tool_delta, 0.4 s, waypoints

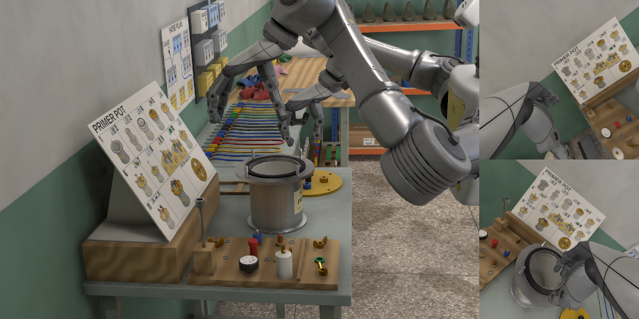R 126 469 1436, -5 100 1, -99 -5 16, 38, tips 14 24 134, 26 78 136, 7 78 136, -11 43 71. L 1 299 1093, 0 100 0, 99 0 -17, 104, tips 9 10 133, 25 -112 135, 6 -113 135, -11 -113 131. Base. Camera 687, -2 34 94, 100 6 0

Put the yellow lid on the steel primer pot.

R453511499502500500507t499496500i500503500m500503500r500500500 L500500500500500500500 B500500500
